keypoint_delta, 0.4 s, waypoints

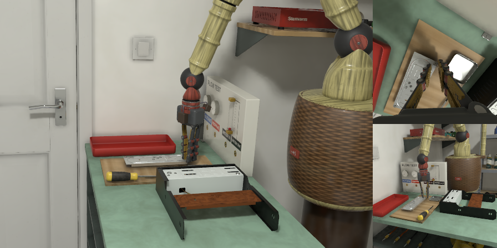R 38 572 1601, 1 100 0, 70 0 -71, 20. Camera 620, 1 27 96, 100 -5 0

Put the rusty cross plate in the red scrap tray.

R491462484495499505500499497
